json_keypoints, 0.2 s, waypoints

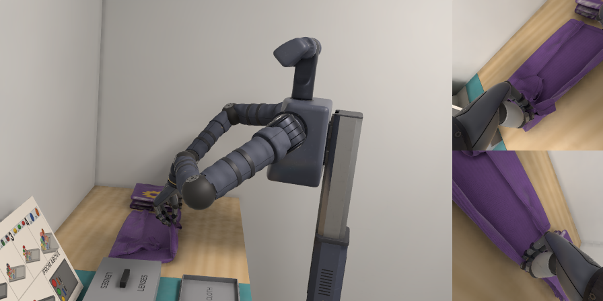R 507 -158 855, -21 -41 -89, 88 31 -35, 0, tips 15 39 125, 21 52 126, 5 51 127, -13 47 122, -28 49 109. L 425 154 914, -32 -8 -95, -94 -7 32, 0, tips 13 -38 125, 19 -52 126, 4 -53 125, -12 -47 122, -28 -49 109. Base. Camera -99 1748 1536, 21 -95 -21, -97 -24 9
{"right": {"points": [532.3, -108.9, 961.1, 498.3, -161.2, 858.1, 515.9, -155.0, 851.1], "thumb": [15.3, 38.5, 125.2], "index": [20.9, 52.4, 125.5], "middle": [4.7, 50.8, 126.5], "ring": [-12.6, 46.6, 122.1], "little": [-27.6, 49.2, 109.0]}, "left": {"points": [463.2, 163.7, 1027.6, 415.9, 153.1, 917.4, 434.7, 154.5, 911.0], "thumb": [13.2, -38.0, 125.0], "index": [18.5, -51.9, 125.8], "middle": [4.2, -52.6, 125.2], "ring": [-12.5, -47.2, 121.5], "little": [-28.0, -49.3, 109.3]}, "base": [0.0, 0.0, 0.000]}

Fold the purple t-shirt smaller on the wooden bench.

{"right": {"points": [544.9, -102.3, 958.2, 506.7, -158.4, 858.8, 524.0, -152.4, 850.8], "thumb": [17.8, 61.9, 115.7], "index": [19.9, 40.8, 120.7], "middle": [4.5, 42.6, 122.2], "ring": [-12.6, 46.5, 122.1], "little": [-27.5, 49.2, 109.0]}, "left": {"points": [495.7, 172.7, 1023.9, 442.6, 159.9, 916.6, 461.1, 161.2, 909.2], "thumb": [17.5, -62.0, 115.5], "index": [19.3, -38.3, 120.2], "middle": [4.6, -47.2, 123.0], "ring": [-12.5, -47.0, 121.5]}, "base": [-0.1, 0.0, -0.001]}
